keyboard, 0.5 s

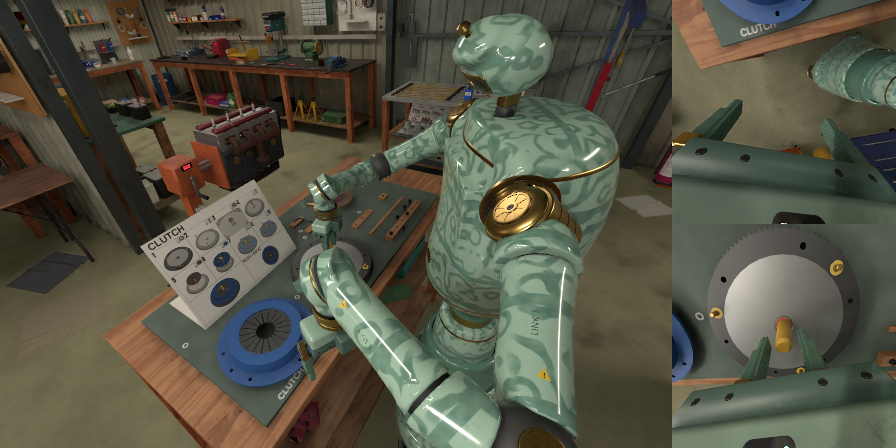R -66 645 760, 0 100 0, 41 0 91, 38. L -32 542 321, 0 100 -1, 87 0 49, 110. Base. Camera 750, -4 59 80, 100 7 0

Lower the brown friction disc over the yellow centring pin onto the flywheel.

R> r34 w60 z9
